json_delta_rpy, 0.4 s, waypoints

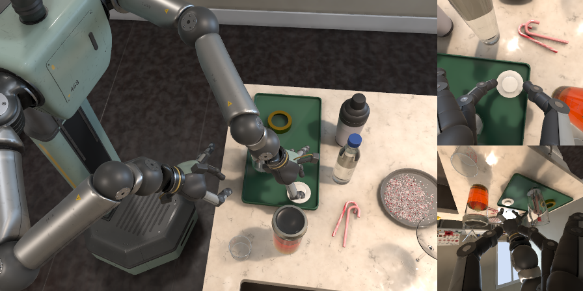R 584 -133 223, 49 50 -71, -71 71 1, 24, tips 0 -21 144, 23 100 132, 0 21 146, -23 100 132. L 746 12 72, 42 16 -89, 31 -95 -2, 44, tips 0 32 145, 23 -103 129, 0 -30 147, -23 -102 129. Camera 823 -532 1160, -27 45 -85, 91 40 -7

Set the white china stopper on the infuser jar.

{"right": {"position": {"x": -0.6, "y": -0.5, "z": 0.3}, "grip": 0.20, "thumb": {"thumb_x": 0.0, "thumb_y": 0.2, "thumb_z": -0.1}, "index": {"index_x": 0.0, "index_y": 3.6, "index_z": -3.5}, "middle": {"middle_x": 0.0, "middle_y": -0.2, "middle_z": -0.2}, "ring": {"ring_x": 0.0, "ring_y": 3.6, "ring_z": -3.5}}, "left": {"position": {"x": -1.6, "y": -0.4, "z": -43.8}, "rotation": {"roll": -0.7, "pitch": -1.5, "yaw": 2.1}, "thumb": {"thumb_x": 0.0, "thumb_y": 0.2, "thumb_z": 0.1}, "index": {"index_x": 0.0, "index_y": -0.5, "index_z": 0.0}, "middle": {"middle_x": 0.0, "middle_y": -0.4, "middle_z": 0.1}, "ring": {"ring_x": 0.0, "ring_y": -0.2, "ring_z": 0.1}}}
